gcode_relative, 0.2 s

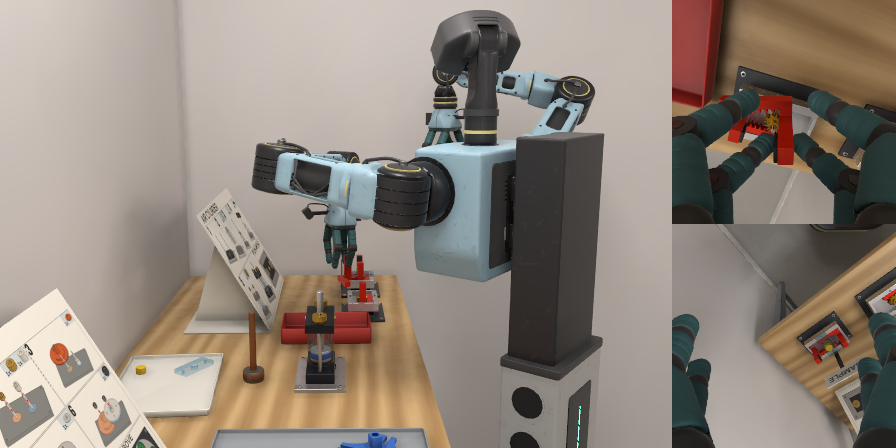R 331 -341 342, 0 0 -100, 0 100 0, 112, tips 19 -66 131, 19 66 131, -19 66 131, -19 -66 131. L 430 -43 133, 0 4 -100, 83 -56 -2, 32, tips 18 24 131, 19 -24 131, -19 -13 132, -19 13 132. Base. Camera -569 1173 522, 63 -76 -19, -77 -64 -1

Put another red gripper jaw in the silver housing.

T2 G91 G1 X-0.9 Y-25.5 Z-8.8 A0.3 B0.1 C-7.4 S31.5
